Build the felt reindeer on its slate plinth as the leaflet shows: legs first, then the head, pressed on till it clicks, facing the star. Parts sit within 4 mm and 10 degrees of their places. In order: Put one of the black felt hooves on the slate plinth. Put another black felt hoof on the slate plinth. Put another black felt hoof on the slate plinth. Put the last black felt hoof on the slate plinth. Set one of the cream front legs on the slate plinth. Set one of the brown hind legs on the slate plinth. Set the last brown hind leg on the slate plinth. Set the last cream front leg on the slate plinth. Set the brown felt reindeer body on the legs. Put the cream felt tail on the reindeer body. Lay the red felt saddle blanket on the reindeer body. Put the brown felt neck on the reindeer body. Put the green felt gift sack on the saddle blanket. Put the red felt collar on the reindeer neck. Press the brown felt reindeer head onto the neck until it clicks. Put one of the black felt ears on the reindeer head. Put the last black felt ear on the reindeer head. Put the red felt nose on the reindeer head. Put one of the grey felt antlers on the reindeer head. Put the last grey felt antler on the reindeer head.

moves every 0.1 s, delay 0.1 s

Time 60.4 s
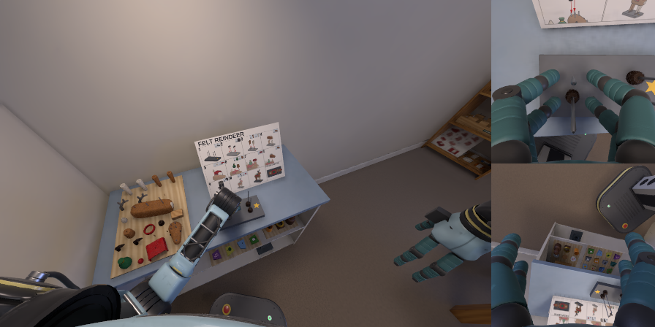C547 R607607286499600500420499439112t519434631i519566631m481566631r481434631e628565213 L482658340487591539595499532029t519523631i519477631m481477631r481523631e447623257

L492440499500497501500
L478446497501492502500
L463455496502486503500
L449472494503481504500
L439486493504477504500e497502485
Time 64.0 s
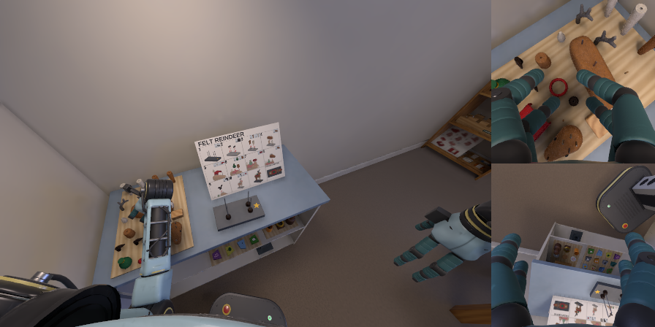C547 R607607286499600500420499439112t519434631i519566631m481566631r481434631e628565214 L407646330440579515525501597037t519511631i519458632m481476631r481524631e452623249

Li500494499
L499501499i500495499
L499506500i500495499
L499513501501501500500
L499519501
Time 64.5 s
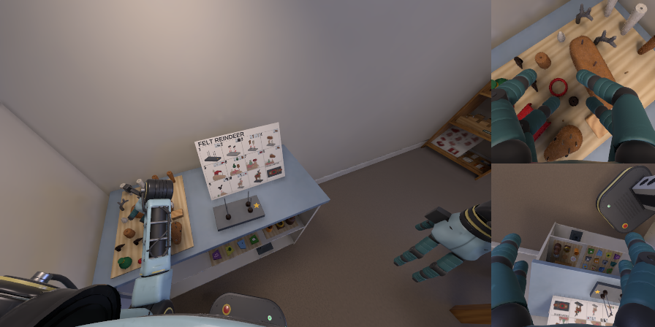C547 R607607286499600500420499439112t519434631i519566631m481566631r481434631e628565214 L407647330440579515525500597045t519511631i519450631m481476631r481524631e452623249

L499524500
L499526499i500499500
L499527499
L500527499e497500496
L500527499
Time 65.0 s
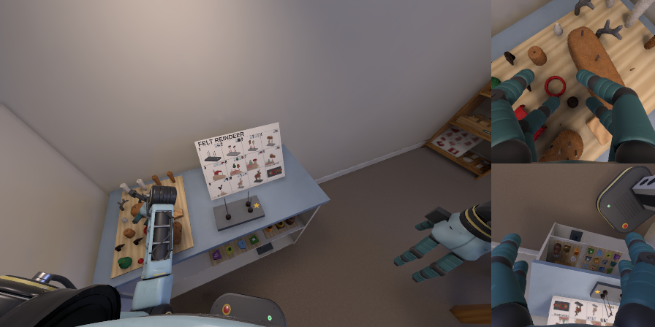C547 R607607286499600500420499439112t519434631i519566631m481566631r481434631e628565214 L407656331440578516526500597046t519511631i519449631m481476631r481524631e452623247

L500527499
L499527499
L499527499
L499527499
L499526499
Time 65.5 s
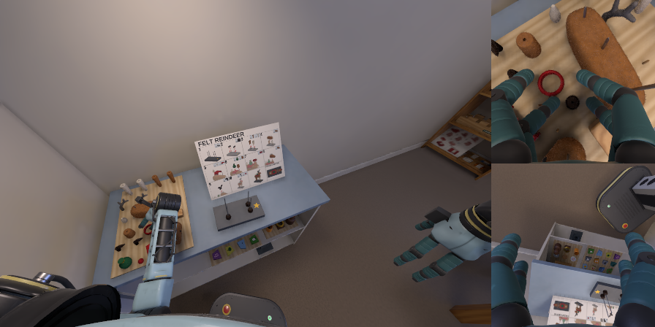C547 R607607286499600500420499439112t519434631i519566631m481566631r481434631e628565214 L407667331440578516526500597046t519511631i519449631m481476631r481524631e452623246

L499524499
L499517499
hold
hold
hold
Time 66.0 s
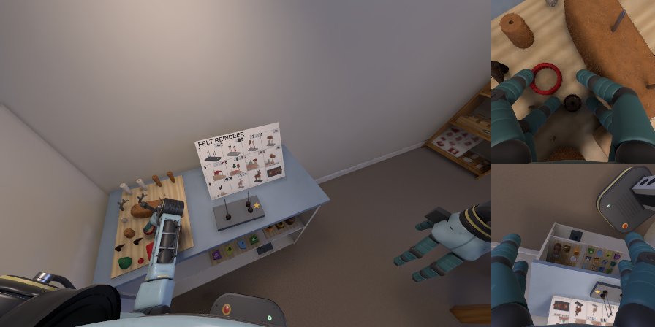C547 R607607286499600500420499439112t519434631i519566631m481566631r481434631e628565213 L407674331440578516526500597046t519511631i519449631m481476631r481524631e452623246

hold
Lm500502501r500497500
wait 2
Lm500503500r500497500
Lm500504500
Lr500497500
Lm500504500r500497500
Lm500504499r500497500
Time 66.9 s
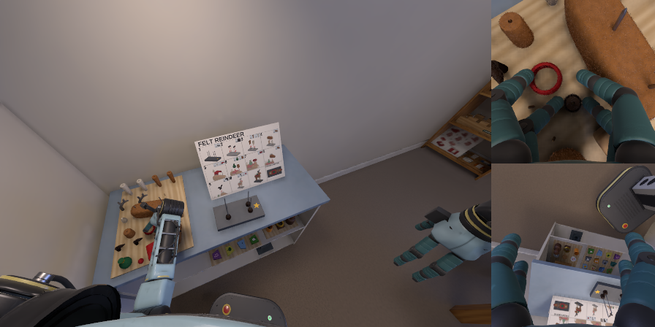C547 R607607286499600500420499439112t519434631i519566631m481566631r481434631e628565214 L407674330440578516526500597046t519511631i519449631m481481632r481519631e452623246

Lr500497500
Lm500503499r500497500
Lm500504499r500497500
Lr500496500
Lr500495499
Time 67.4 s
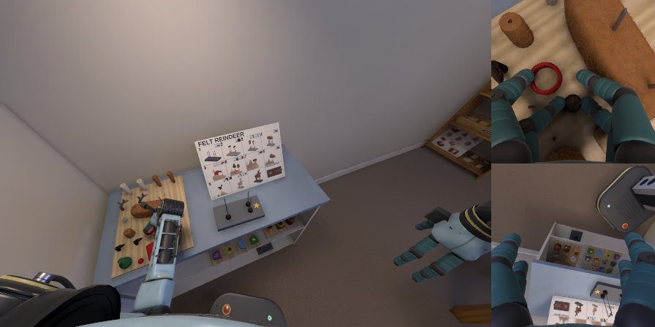C547 R607607286499600500420499439112t519434631i519566631m481566631r481434631e628565214 L407674331440578516526500597046t519511631i519449631m481483631r481517632e452623246

hold
L499499499
L499491499
L499481499e499500499
L499471499e499500499
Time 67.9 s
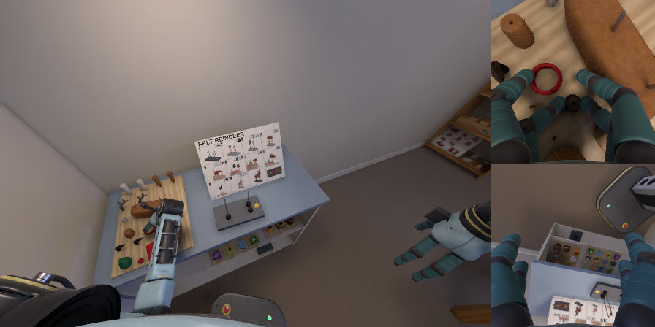C547 R607607286499600500420499439112t519434631i519566631m481566631r481434631e628565213 L407672330440579516526500597046t519511631i519449631m481483631r481517632e452623246

L499464499e499500500
L499461499e501500502
L499460500e501500504
L499461500e501500506
L499461499e501500507
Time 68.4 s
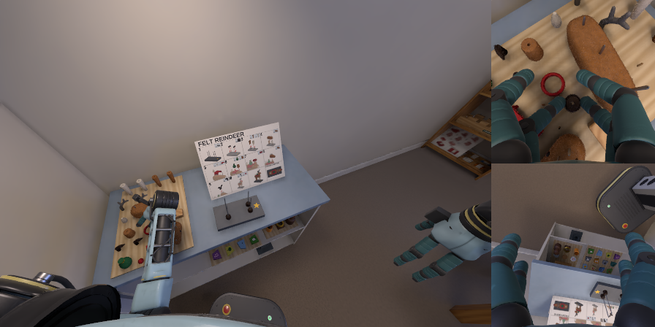C547 R607607286499600500420499439112t519434631i519566631m481566631r481434631e628565214 L407657331440579517526499597046t519511631i519449631m481483631r481516632e452623247

L499464499e500500508
L499468499e500500508
L499478499
hold
hold
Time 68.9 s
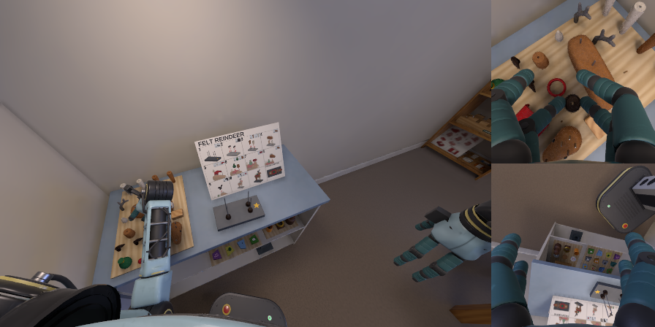C547 R607607286499600500420499439112t519434631i519566631m481566631r481434631e628565214 L407646330440579516526500597046t519511631i519449631m481483631r481516632e452623249

hold
L499499499
hold
L499498499t500503500i500505500m500501500r500498499
L500490500500500499500i500511500
L503481500500502499500t500503500i500511500
L519478503500512499500i500511500m500501500
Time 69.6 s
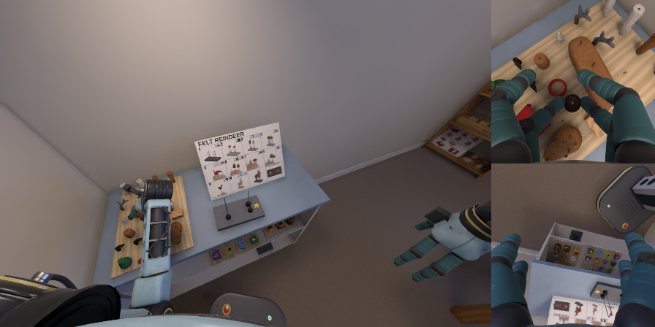C547 R607607286499600500420499439112t519434631i519566631m481566631r481434631e628565214 L407644330440579516526500597042t519513631i519455631m481483632r481516632e452623250

L536480506500523500500i500511500r500499500e499500486
L552487508500533500500i500512500e497500477
L559492509500538500500i500512500e494499474
L563496510500541500500i500512500e492499476
L564497511500542500500i500513500e489499481
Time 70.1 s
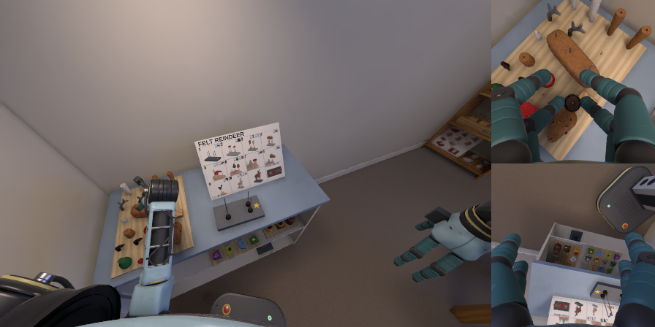C547 R607607286499600500420499439112t519434631i519566631m481566631r481434631e628565214 L423638334449579535557500582027t519514631i519471631m481482632r481517632e451623243

L565498512500542500500i500513499e487499486
L565498512500542499500t500496499i500502499m500507498r500493498e486500492
L565498511500542499500t500493498i500504498m500512496r500488496e485500498
L564497511500543499500t500501500i500503500m500503499r500498499e484501504
L564497512500543499500m500503499r500498499e485501511
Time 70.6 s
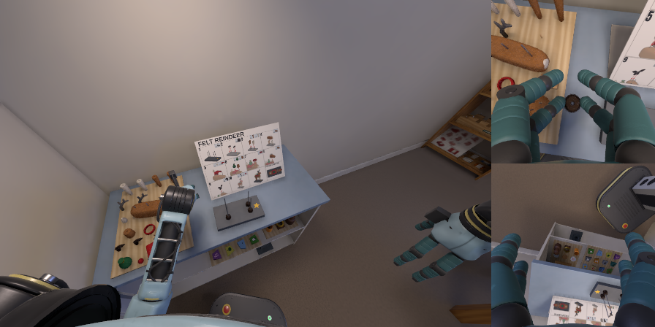C547 R607607286499600500420499439112t519434631i519566631m481566631r481434631e628565214 L452637340479579558594501534011t519510630i519483630m481484631r481516632e446623240

L564497512500543498500t500504501e486501517
L564498513500542498500m500504499r500497499e487501523
L561498512500540498500r500496499
L548503510501533499500m500505499
L534507507501524499500r500495499
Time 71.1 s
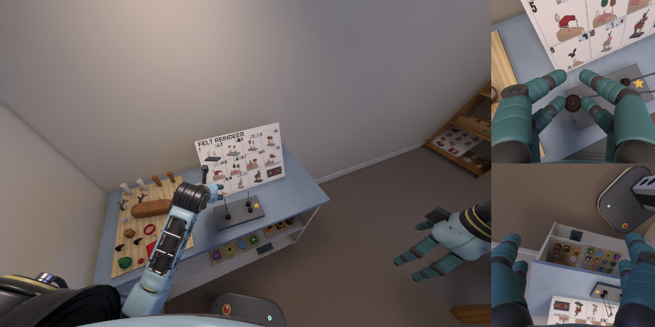C547 R607607286499600500420499439112t519434631i519566631m481566631r481434631e628565213 L475636345509579561599500485013t519514631i519485631m481484631r481516632e442623248

L518508503500514499500
Lm500505499r500494498
hold
hold
Lm500506498r500494498
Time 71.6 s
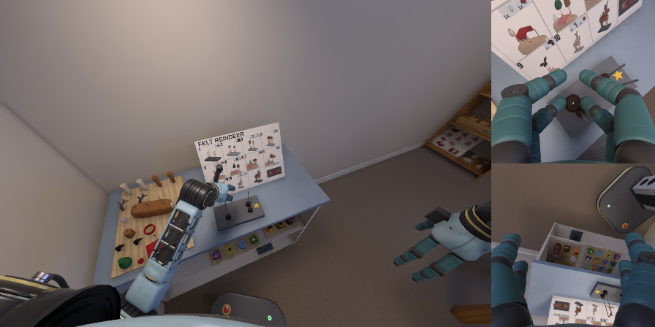C547 R607607286499600500420499439112t519434631i519566631m481566631r481434631e628565213 L482638347519579558595500469013t519514631i519485631m481484632r481516632e441623250

hold
L499500499r500493497
L500504499501500500500m500507497
L500508498502500499500
L500511498
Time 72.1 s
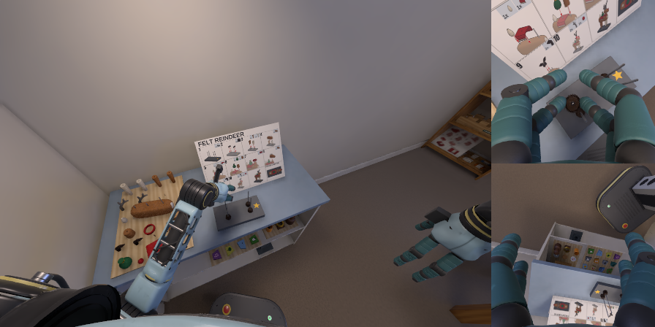C547 R607607286499600500420499439112t519434631i519566631m481566631r481434631e628565213 L482639347520579559595500469013t519514631i519485631m481485631r481515631e441623249

L499512498r500493498
L499516499
L499522499m500507498r500492498
L499531499
L499536499
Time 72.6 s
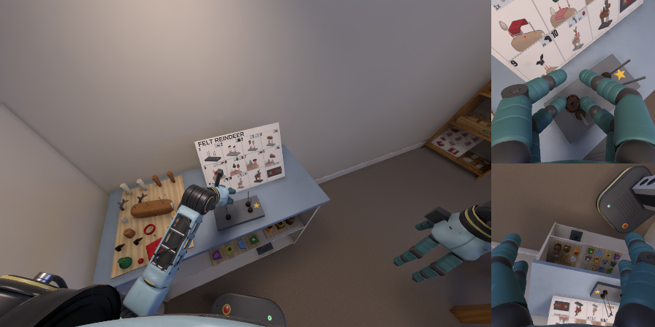C547 R607607286499600500420499439112t519434631i519566631m481566631r481434631e628565214 L482645346520578560595499469013t519514631i519485631m481485631r481515631e440623246

L499540499m500508497
L499540499e496500495
L499534499
L499525499
L499515499m500509497r500492497
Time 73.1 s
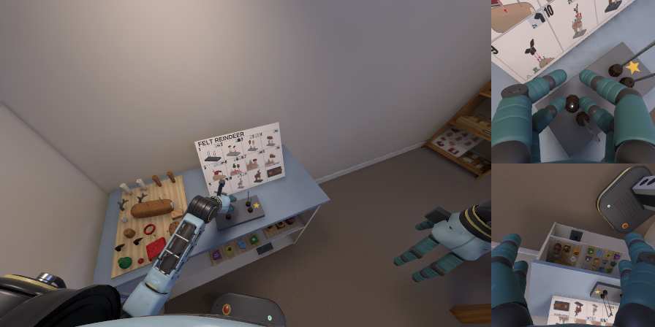C547 R607607286499600500420499439112t519434631i519566631m481566631r481434631e628565214 L482660347520578560595499469013t519514631i519485631m481485631r481515631e439623244

hold
hold
hold
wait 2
Lm500510497
Lt500503500i500498500m500507497r500495497
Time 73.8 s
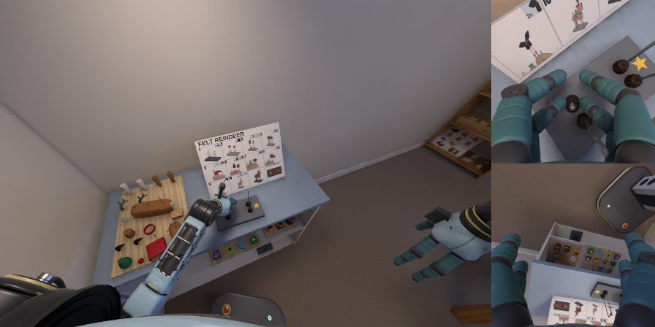C547 R607607286499600500420499439112t519434631i519566631m481566631r481434631e628565214 L482663347520578560595499469013t519514631i519485631m481485631r481514631e439623244

Lt500508500i500493500m500501498r500501498
Lm500499498r500503498
Lm500498498r500503499
Lm500498499r500504499
Lm500497500r500504501
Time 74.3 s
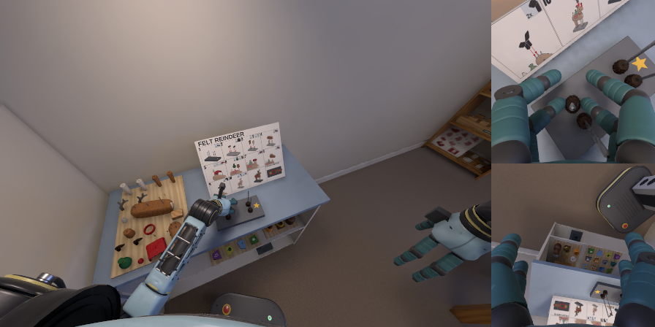C547 R607607286499600500420499439112t519434631i519566631m481566631r481434631e628565214 L482663347520578560595499469027t519522631i519479631m481483629r481518629e439623244

Lm500496501r500504501
Lm500496502r500503502
hold
hold
L499488499t500504500i500496500m500495500r500504500
L499475499m500496500
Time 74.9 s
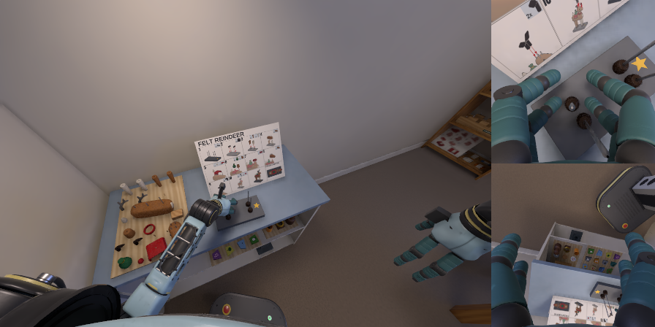C547 R607607286499600500420499439112t519434631i519566631m481566631r481434631e628565214 L482661346520578560595499469031t519524631i519477631m481476631r481524631e439623244

L499459499
L499448499i500498500
L496442500e501500513
L492440501500498500500e501500517
L478446505501495501500
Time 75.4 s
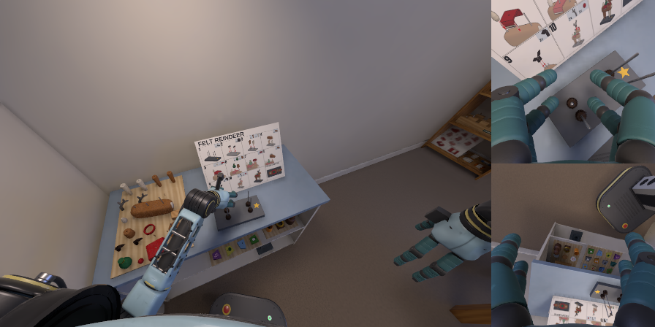C547 R607607286499600500420499439112t519434631i519566631m481566631r481434631e628565214 L482643347520578560595500469036t519526631i519474631m481474631r481526631e440623247

L464456509501491501500
L449474513502487501500
L439490516502484500500
L433502518502482500500
L430508518502482500500e487499499
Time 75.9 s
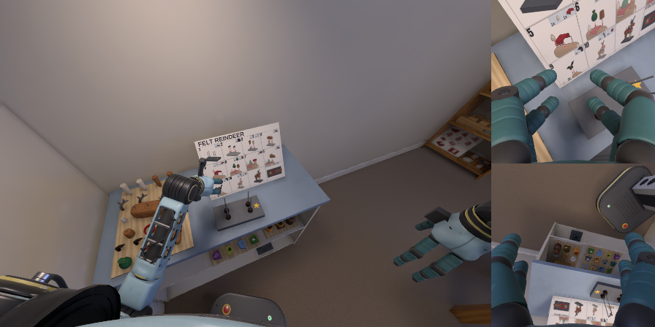C547 R607607286499600500420499439112t519434631i519566631m481566631r481434631e628565213 L463633352510577564599500485036t519526631i519474631m481474631r481526631e437623250

L429510519502481501500e487498500
L429511519502481501500e488498502
L430511519502481501500e490498505
L429512518503481501500e491498507
L429511518503481501500e491498510
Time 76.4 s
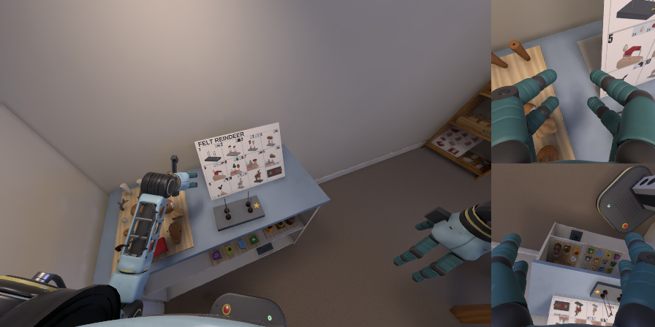C547 R607607286499600500420499439112t519434631i519566631m481566631r481434631e628565213 L436637359493575566600501509036t519526631i519474631m481474631r481526631e433622251

L429512518503481501500e492498513
L430512518502481501500e492497516
L430511519502481501500e492496520
L429511519502481501500e491495522
L429511519503481501500e491493525
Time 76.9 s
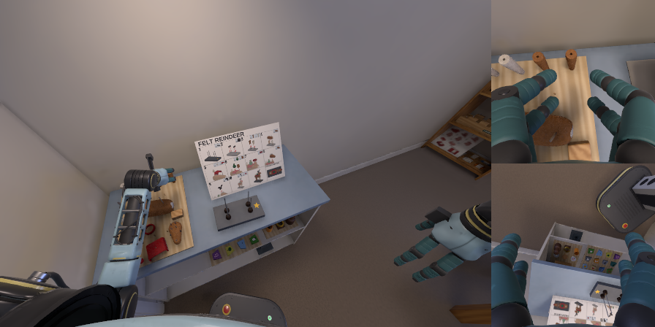C547 R607607286499600500420499439112t519434631i519566631m481566631r481434631e628565213 L408642366476573564594501534036t519526631i519474631m481474631r481526631e429621257

L429511519503481501500e490492527
L430511519503481501500
L431511518502482501500
L434512517502482501500
L449517513502486501500
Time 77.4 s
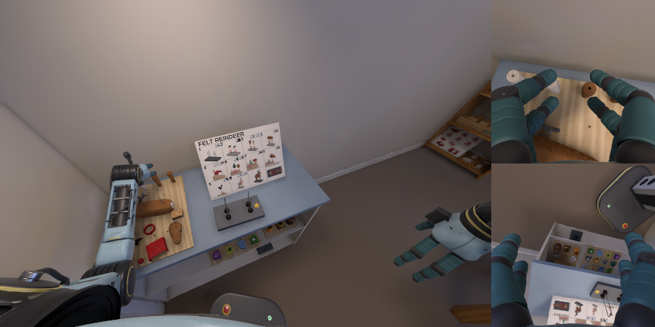C547 R607607286499600500420499439112t519434631i519566631m481566631r481434631e628565213 L380647374461571558583500556036t519526631i519474631m481474631r481526631e425617269

L467521508
L483517503501495501500
L493510501
hold
hold
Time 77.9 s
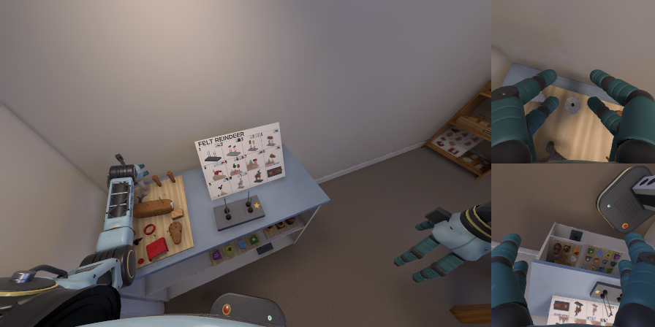C547 R607607286499600500420499439112t519434631i519566631m481566631r481434631e628565213 L372652376455570555578500563036t519526631i519474631m481474631r481526631e424614274

hold
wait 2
L500507498
L500514498
L500519498
L500519498
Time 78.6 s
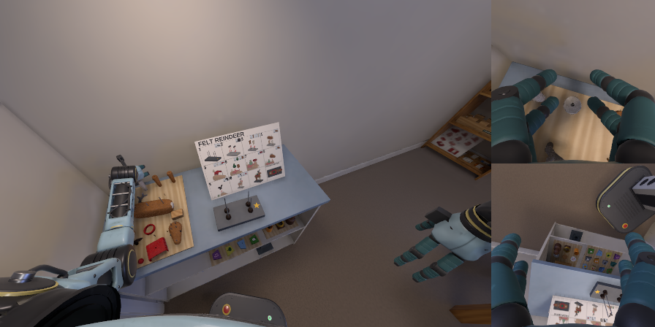C547 R607607286499600500420499439112t519434631i519566631m481566631r481434631e628565213 L372655376455570555578500563036t519526631i519474631m481474631r481526631e425615274

L500514499
hold
L500503499
hold
hold
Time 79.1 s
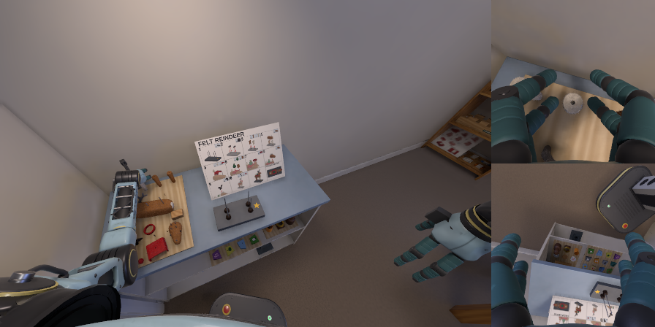C547 R607607286499600500420499439112t519434631i519566631m481566631r481434631e628565213 L372660376455570555578500563036t519526631i519474631m481474631r481526631e425615274

hold
hold
L500499499
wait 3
Lt500488500i500512500m500511500r500488500
Lt500497499i500505499m500505499r500495499
Lt500496500i500504500m500504500r500497500
Lt500495500i500505500m500505500r500495500
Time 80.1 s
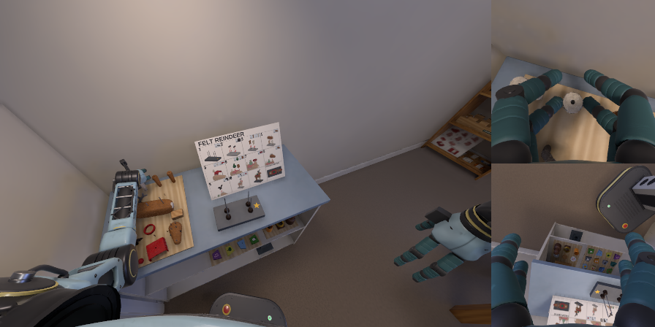C547 R607607286499600500420499439112t519434631i519566631m481566631r481434631e628565213 L372659375455570555578500563024t519521631i519480631m481480631r481520631e425615274

Lt500496500i500504500m500504500r500496500
Lt500495500i500505500m500505500r500495500
Lt500498499i500503499m500504499r500497499
Lt500495498i500507497m500509497r500491497
Lt500493497i500512495m500514494r500486494
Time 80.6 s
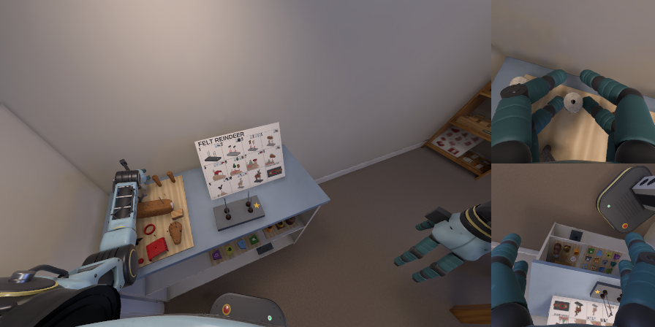C547 R607607286499600500420499439112t519434631i519566631m481566631r481434631e628565213 L372659375455570555578500563011t519514630i519486630m481483631r481518631e425615274

Lm500515494r500486494
hold
Li500502499m500513495
L500493499
L500481499r500488496e495499499
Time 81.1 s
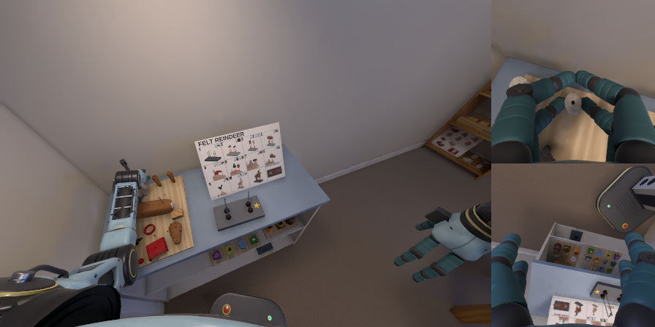C547 R607607286499600500420499439112t519434631i519566631m481566631r481434631e628565213 L372659375455570555578500563000t519509628i519495627m481485630r481515630e425615274

L501465499500501499500
L503451499500502499500
L513447499500507500500
L528450499500516500500
L546461498500526500500
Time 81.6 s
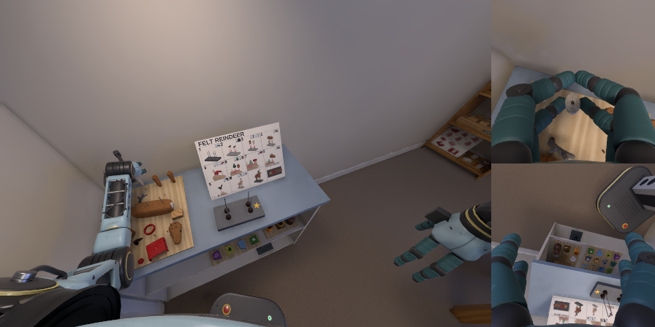C547 R607607286499600500420499439112t519434631i519566631m481566631r481434631e628565213 L376643375459570558582500558000t519509628i519495627m481485630r481514630e423615272

L559473498500534500500e489504478
L567482497500539499500e487502477
L571487497500541499500e486500480
L573490496500542499500
L574490495500543499500
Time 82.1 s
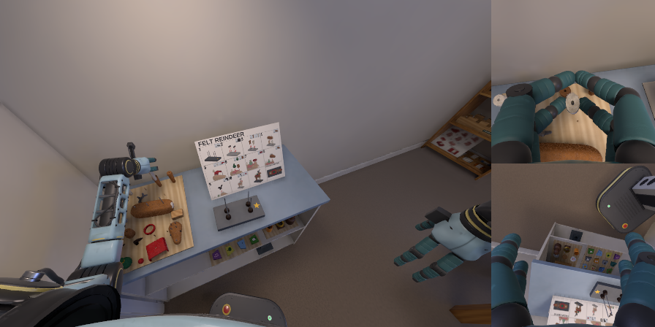C547 R607607286499600500420499439112t519434631i519566631m481566631r481434631e628565213 L401635375491571570599501513000t519509628i519495627m481486630r481513630e419616264

L573490493500543499500
L573490491500544499500
L573490489500544499500
L572490487500544498500
L572490485500544498500
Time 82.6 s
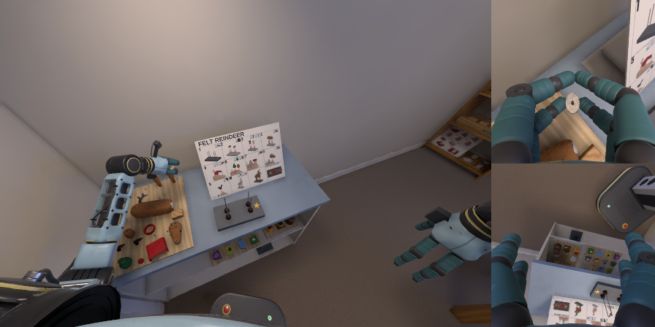C547 R607607286499600500420499439112t519434631i519566631m481566631r481434631e628565213 L431631373530571564590501457000t519509628i519495627m481486630r481513630e416614264

L571490484500544498500
L571490482500544499500
L570489480500544499500
L570489478500544499500
L570489477500543498500
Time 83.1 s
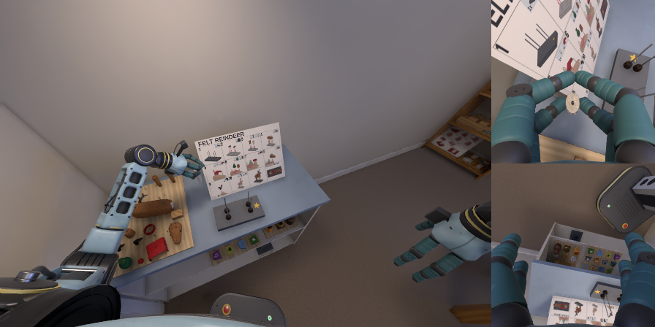C547 R607607286499600500420499439112t519434631i519566631m481566631r481434631e628565213 L460628366560571536551500414000t519509628i519495627m481486630r481513630e416611273

L569489475500543498500
L569490473500543499500
L568489471500543499500
L568489469500543499500
L567489468500542499500
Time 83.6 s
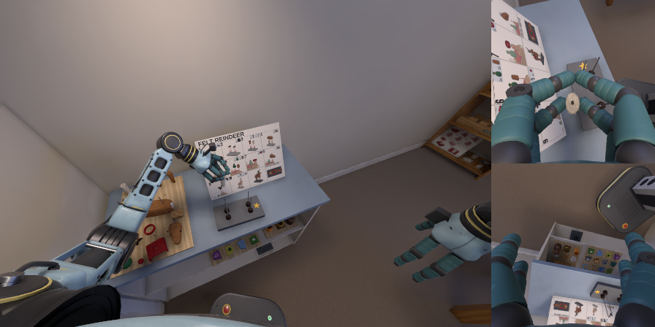C547 R607607285499600500420499439112t519434631i519566631m481566631r481434631e628565213 L487624355571570497496500400000t519509628i519495627m481486630r481513630e425607287

L567489468500542499500
L560493471500537500500
L547499477500529500500
L530504485500519500500
L514504491
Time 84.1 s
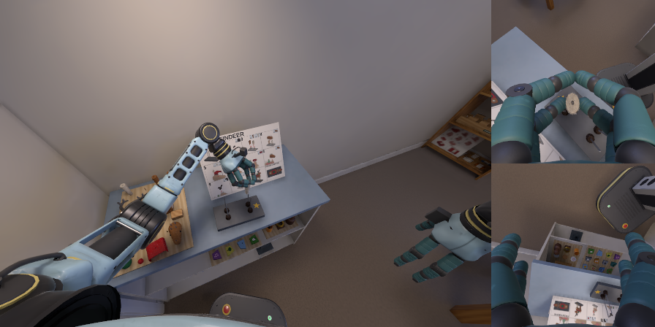C547 R607607285499600500420499439112t519434631i519566631m481566631r481434631e628565213 L509622344562570465452499412000t519509628i519495627m481486630r481513630e439602297

hold
L500500498
hold
hold
hold
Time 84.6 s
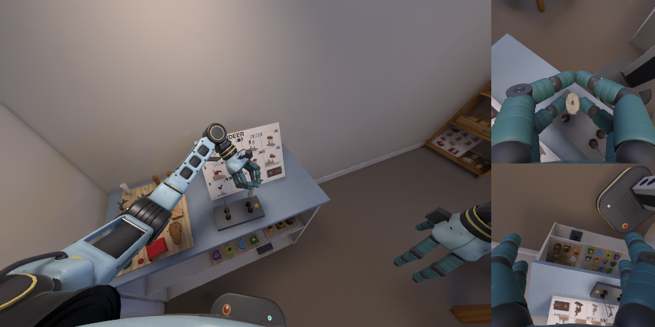C547 R607607285499600500420499439112t519434631i519566631m481566631r481434631e628565213 L511623343561570463449499414000t519509628i519495627m481486630r481513630e441602298

L499504498501501500500
L499508497
L499511497
L499512498
L499513498
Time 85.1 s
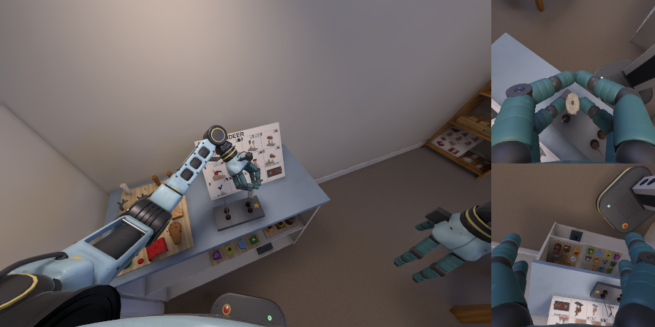C547 R607607285499600500420499439112t519434631i519566631m481566631r481434631e628565213 L511626343561570463448500415000t519509628i519495627m481486630r481513630e441602297

L499515499
L499522499
L499530499
L499537499
L499541499
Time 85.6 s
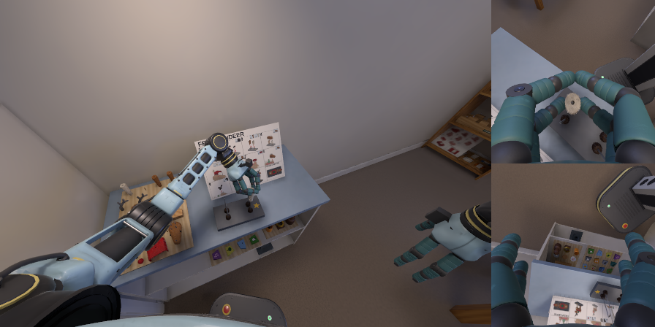C547 R607607285499600500420499439112t519434631i519566631m481566631r481434631e628565213 L511637343561570463448500415000t519509628i519495627m481486630r481514630e442604296

L498541499
L498539499
L499532499
L499523499
L499514499
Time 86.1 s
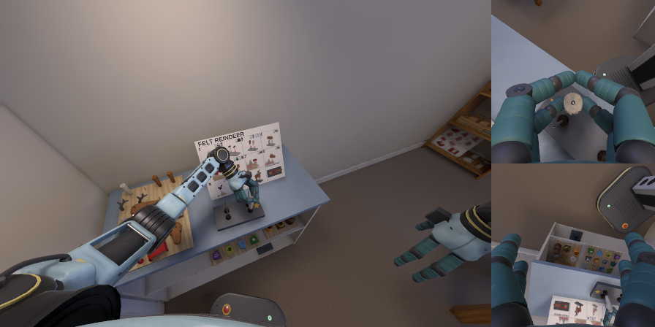C547 R607607285499600500420499439112t519434631i519566631m481566631r481434631e628565213 L511650343561570463448500415000t519509628i519495627m481484630r481516631e444605295

hold
Lr500487495
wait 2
Lt500501500i500499500m500512496r500488496
Lt500506501i500493502m500505498r500495498
Lt500512503i500485504m500496500r500504500
Lt500513502i500483504m500493500r500506500
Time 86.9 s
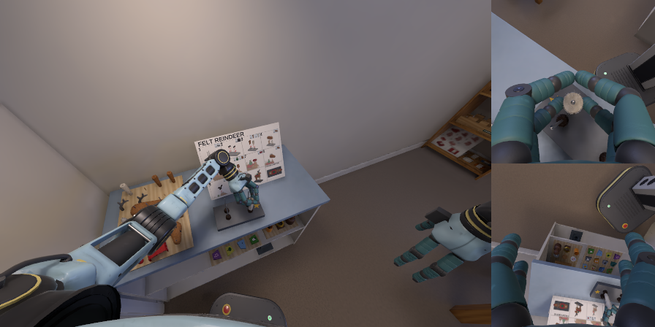C547 R607607285499600500420499439112t519434631i519566631m481566631r481434631e628565213 L511651343561571463448500415005t519512629i519491628m481483631r481518631e444605295

Lt500509502m500493501r500507501
Lr500504500
Lm500498500r500502500
Li500499500
Lm500501500
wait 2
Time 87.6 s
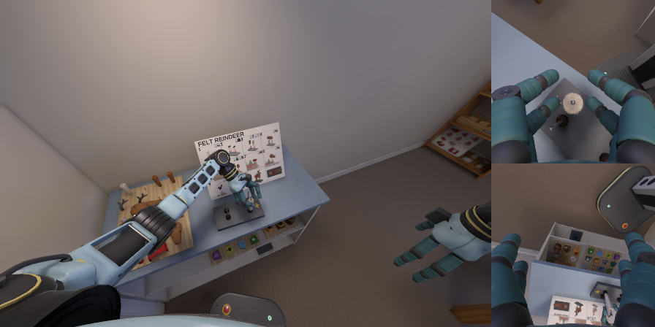C547 R607607285499600500420499439112t519434631i519566631m481566631r481434631e628565213 L511651343561570463448500415031t519524631i519477631m481477631r481524631e444605294

L495488502t500502500i500497500m500498500r500502500
L490475505
L482461509500498500500t500502500i500498500
L475455512500495500500
L462459517500486501500m500499500
L450468521500476501500
